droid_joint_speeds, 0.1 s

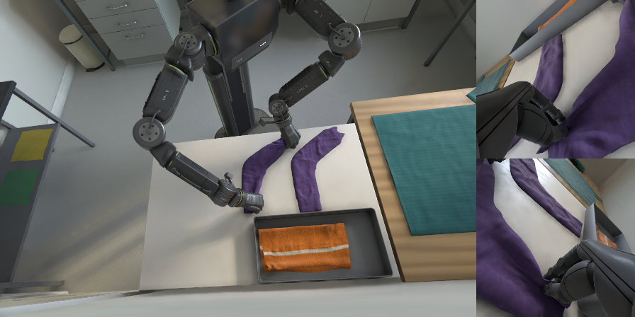R joints 72 65 -103 85 115 -32 -50, 512 -333 13, -1 -2 -100, 65 76 -2, 0, tips 12 29 105, 21 40 105, 3 42 106, -11 39 102, -23 39 92. L joints 86 1 -124 105 38 -72 119, 411 -72 13, -2 0 -100, -99 11 2, 1, tips 12 -28 105, 18 -41 105, 3 -42 105, -11 -38 102, -24 -40 92. Torso joints 730. Base. Camera 744 -438 959, -41 16 -90, 61 78 -13

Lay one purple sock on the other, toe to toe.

[0.09, 0.03, -0.01, 0.08, -0.08, -0.04, 0.12, 1.00, 0.000, 0.000, 0.000, 0.000, 0.000, 0.000, 0.000, 0.000, 0.000, 0.000, 0.000, 0.000, 0.000, 0.000, 0.000, 0.07, 0.05, 0.04, 0.09, 0.04, -0.03, -0.01, 1.00, 0.000, 0.000, 0.000, 0.000, 0.000, 0.000, 0.000, 0.000, 0.000, 0.000, 0.000, 0.000, 0.000, 0.000, 0.000, 0.000, 0.000, 0.000, 0.00]
